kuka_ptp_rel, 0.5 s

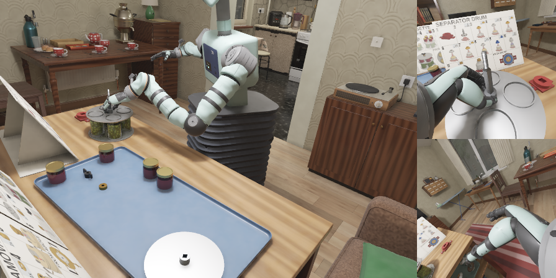R joints -49 28 53 138 109 -39 59, 274 -446 223, 72 63 -29, 63 -77 -11, 81, tips 13 -10 103, 18 89 104, 3 90 105. L joints 46 22 -35 105 33 -93 121, 579 28 114, 30 -52 -80, -89 -46 -4, 20, tips 13 -24 104, 17 -56 105, 4 -56 105. Torso joints 193. Base. Camera 617 1276 607, -34 -82 -45, -94 34 8

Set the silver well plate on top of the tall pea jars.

R: PTP_REL {A1 0.02, A2 0.08, A3 -0.01, A4 0.00, A5 -0.10, A6 0.04, A7 0.11}
L: PTP_REL {A1 -0.07, A2 -0.02, A3 -0.04, A4 -0.12, A5 -0.14, A6 0.20, A7 -0.07}
L: GRIP(26.6)
L: SET_thumb({thumb_x -2.7, thumb_y 19.4, thumb_z 5.1})
L: SET_index({index_x 0.2, index_y -16.0, index_z 3.9})
L: SET_middle({middle_x -0.1, middle_y -7.1, middle_z 1.4})
